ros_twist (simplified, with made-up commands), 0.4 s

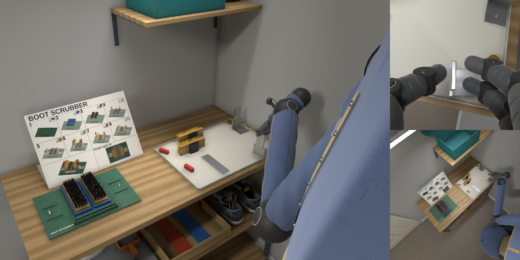R 541 -682 136, 55 -15 -82, -19 -98 5, 21, tips 0 -22 177, 15 21 178, -15 21 178. Base. Camera 83 538 901, 48 -71 -52, -83 -56 1

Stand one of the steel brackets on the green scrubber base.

twist: {linear: {x: 0.001, y: 0.003, z: -0.076}, angular: {x: 0.00, y: 0.00, z: 0.00}}
gripper: {position: 0.007}
thumb: {thumb_x: 0.000, thumb_y: 0.014, thumb_z: 0.000}
index: {index_x: 0.000, index_y: -0.013, index_z: 0.000}
middle: {middle_x: 0.000, middle_y: -0.013, middle_z: 0.000}
cmd_vel: {linear: {x: 0.000, y: 0.000}, angular: {z: 0.000}}
